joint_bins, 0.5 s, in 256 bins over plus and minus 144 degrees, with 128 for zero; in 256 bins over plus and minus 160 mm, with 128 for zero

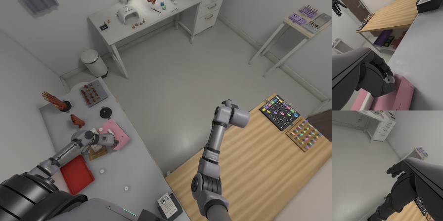R joints 20 -12 81 -12 -64 2, 597 -184 315, 0 0 -100, 100 0 0, 96, tips 15 -12 123, 26 105 124, 5 106 125, -16 106 122, -40 102 103. L joints -33 39 92 83 -50 -90, 177 398 133, -1 0 -100, -43 90 1, 16, tips 14 -30 125, 22 -59 125, 5 -61 125, -12 -41 57, -27 -39 52. Torso joints 745. Base. Camera 212 21 1052, 34 14 -93, 38 -93 0

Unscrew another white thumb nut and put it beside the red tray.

128 128 128 128 128 128 255 128 128 128 128 128 128 128 128 128 128 128 128 128 128 128 120 118 133 93 152 183 2 128 128 128 128 128 128 128 128 128 128 127 127 128 128 128 128 128 128 128
